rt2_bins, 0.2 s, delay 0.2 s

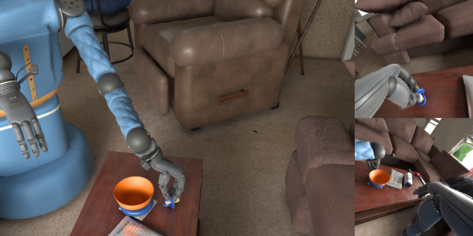R 595 -51 265, 0 0 -100, 100 0 0, 96, tips 17 -13 122, 29 106 123, 6 107 125, -18 107 121. L 830 256 43, 21 -20 -96, -36 -93 12, 1, tips 17 -35 123, 24 -54 125, 6 -52 125, -13 -49 121. Camera 1424 -167 843, -66 49 -57, 59 80 1

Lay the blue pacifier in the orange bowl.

0 128 128 128 128 128 128 0 128 128 128 128 128 128 128 128 128 128 128 128 128 127 148 132 128 121 255 128 128 128 128 128 128 128 128 128 128 128 128
